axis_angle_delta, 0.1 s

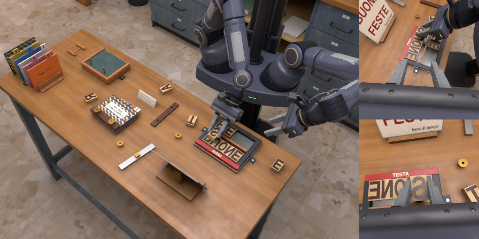R 499 -1 76, 61 -19 -77, -29 -96 0, 31. L 512 189 217, 0 -66 -75, -100 0 0, 46. Base. Camera 1305 212 1143, -58 -26 -77, -41 91 0

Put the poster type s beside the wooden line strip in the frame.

right position: -2.6 4.9 -0.1; rotation: -0.07 0.12 0.99 0.5; gripper: 2.3
left position: 0.0 0.0 0.0
base: 0.0 0.0 0.0
